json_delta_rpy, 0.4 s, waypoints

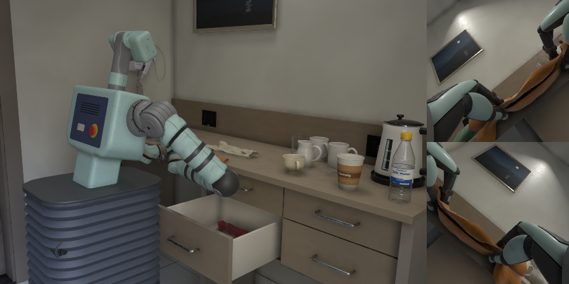R 464 -77 845, 80 17 -57, 58 0 81, 1, tips 10 32 106, 14 45 106, 4 46 105. L 465 61 847, 80 -17 -57, -58 -1 -82, 0, tips 13 -31 106, 22 -42 105, 3 -46 106. Base. Camera -675 -1306 1259, 67 71 -20, 73 -69 2

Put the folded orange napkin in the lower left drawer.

{"right": {"position": {"x": -1.9, "y": -0.1, "z": 3.7}, "rotation": {"roll": 0.2, "pitch": 4.7, "yaw": 0.0}, "grip": 0.00, "thumb": {"thumb_x": 4.2, "thumb_y": 18.7, "thumb_z": -6.5}, "index": {"index_x": 2.1, "index_y": -14.9, "index_z": -5.4}, "middle": {"middle_x": -0.7, "middle_y": -4.3, "middle_z": -1.5}}, "left": {"position": {"x": -2.8, "y": -0.3, "z": 2.7}, "rotation": {"roll": 0.4, "pitch": 4.7, "yaw": -0.1}, "thumb": {"thumb_x": 1.3, "thumb_y": -21.0, "thumb_z": -7.1}, "index": {"index_x": -6.0, "index_y": 12.7, "index_z": -5.2}, "middle": {"middle_x": 0.6, "middle_y": 7.3, "middle_z": -3.2}}, "base": {"forward": -0.1, "left": -0.1, "turn_left": 0.0}}
